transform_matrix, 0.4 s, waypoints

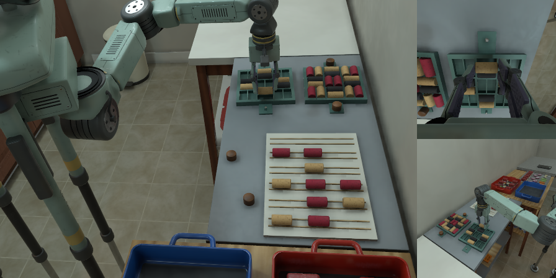R 721 117 62, 1 0 -100, -94 33 0, 44. Base. Camera 372 -874 795, 12 74 -66, 96 -25 -11
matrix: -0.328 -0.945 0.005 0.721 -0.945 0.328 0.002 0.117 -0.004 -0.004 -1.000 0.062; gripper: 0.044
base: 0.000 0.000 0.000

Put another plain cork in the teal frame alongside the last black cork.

matrix: -0.327 -0.945 0.005 0.722 -0.945 0.327 0.002 0.116 -0.003 -0.004 -1.000 0.046; gripper: 0.041
